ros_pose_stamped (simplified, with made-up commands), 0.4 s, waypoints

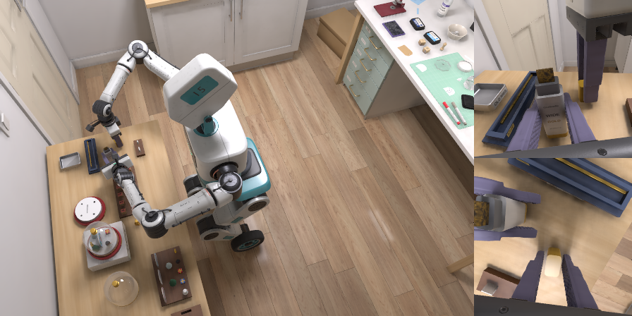R 449 -265 25, 0 0 -100, 27 -96 0, 31. L 502 -205 43, 25 -87 -42, -96 -28 0, 33. Base. Camera 251 839 1537, -18 -48 -86, -94 33 1
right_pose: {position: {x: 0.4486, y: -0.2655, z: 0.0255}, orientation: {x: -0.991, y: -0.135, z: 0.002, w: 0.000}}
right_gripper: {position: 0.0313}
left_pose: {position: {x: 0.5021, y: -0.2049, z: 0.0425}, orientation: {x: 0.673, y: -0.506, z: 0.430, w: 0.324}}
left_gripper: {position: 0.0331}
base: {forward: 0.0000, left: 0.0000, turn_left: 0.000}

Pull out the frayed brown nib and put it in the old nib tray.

right_pose: {position: {x: 0.4486, y: -0.2654, z: 0.0334}, orientation: {x: -0.991, y: -0.135, z: 0.002, w: 0.000}}
right_gripper: {position: 0.0361}
left_pose: {position: {x: 0.5021, y: -0.2049, z: 0.0426}, orientation: {x: 0.673, y: -0.506, z: 0.430, w: 0.324}}
left_gripper: {position: 0.0232}
base: {forward: -0.0001, left: 0.0000, turn_left: 0.000}
